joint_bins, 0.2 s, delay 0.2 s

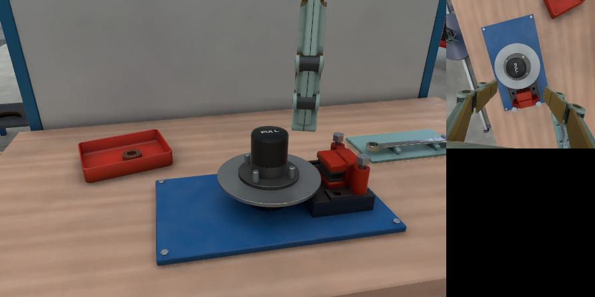R joints 39 38 95 0 47 72, 652 -511 182, 0 1 -100, 93 -36 -1, 118. Torso joints 145. Camera 144 -305 372, 89 -14 -44, -16 -99 -3

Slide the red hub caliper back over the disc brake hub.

133 137 119 128 129 102 189 128
